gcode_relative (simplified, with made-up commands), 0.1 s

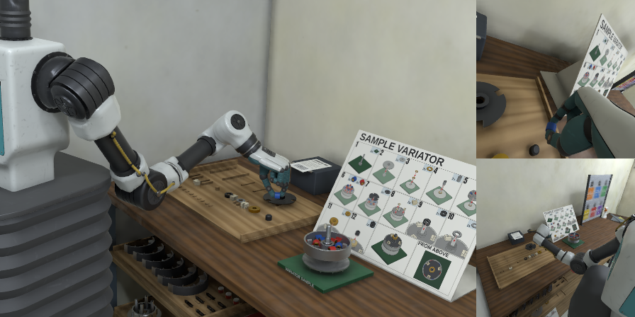R 575 -300 87, 7 -13 -99, 49 -86 15, 3, tips 15 33 124, 16 57 125, 6 45 62, -10 43 56, -22 42 51. Base. Camera -877 -1222 761, 76 56 -32, 60 -80 4

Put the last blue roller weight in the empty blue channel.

G91 G1 X0.2 Y-0.4 Z-0.3 A0.0 B0.0 C0.0 S0.6
M100 (base) 7.5 4.2 -3.0
